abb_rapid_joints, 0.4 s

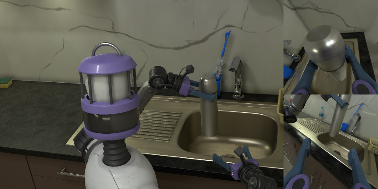R joints 36 18 -42 107 -100 43 -33, 476 75 985, 20 97 -12, 98 -20 0, 100. L joints 37 45 -1 119 -119 77 6, 553 309 1102, 82 -39 -42, -43 -90 -1, 65. Torso joints 179. Camera -244 -883 1900, 35 81 -48, 89 -45 -11
T_ROB_R: MoveAbsJ [36.5,18.3,-42.3,106.8,-99.6,43.1,-33.1], vmax, fine, tool0;
T_ROB_R: g_MoveTo 100.0;
T_ROB_L: MoveAbsJ [36.6,45.5,-1.4,119.3,-119.1,76.7,6.4], vmax, fine, tool0;
T_ROB_L: g_MoveTo 65.1;
Set_torso [179.3];

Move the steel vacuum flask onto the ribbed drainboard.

T_ROB_R: MoveAbsJ [35.6,6.1,-48.3,93.6,-110.4,32.9,-34.8], vmax, fine, tool0;
T_ROB_L: MoveAbsJ [38.2,40.0,-9.9,125.6,-117.9,76.0,7.1], vmax, fine, tool0;
T_ROB_L: g_MoveTo 26.9;
